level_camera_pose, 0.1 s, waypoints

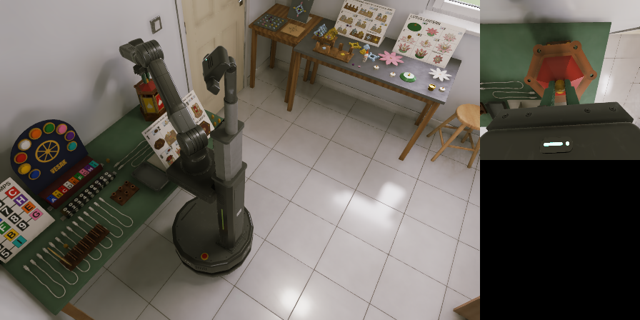R -552 1205 1571, 0 100 0, 49 1 87, 19. Base. Camera 1469, 1 78 62, 100 -1 0
R362801643500600500549501587019 B500500500

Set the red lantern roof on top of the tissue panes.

R362804643500600499550501587000 B500501500
